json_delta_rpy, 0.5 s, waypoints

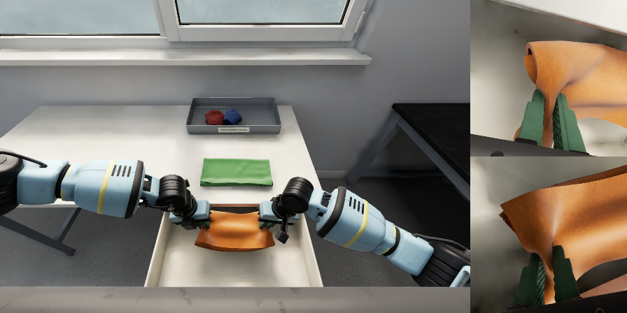R 405 -98 758, 0 29 -96, 0 96 29, 11. L 402 102 768, 0 -28 -96, 0 -96 28, 11. Base. Head 0 48. Camera 157 0 1378, 67 0 -74, 0 -100 0

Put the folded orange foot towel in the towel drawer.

{"right": {"position": {"x": 14.8, "y": -0.2, "z": -56.7}, "rotation": {"roll": 0.0, "pitch": -0.2, "yaw": 0.1}, "grip": 0.06}, "left": {"position": {"x": 15.1, "y": 0.2, "z": -69.0}, "grip": 0.06}, "head": {"pan": 0.0, "tilt": -0.1}}
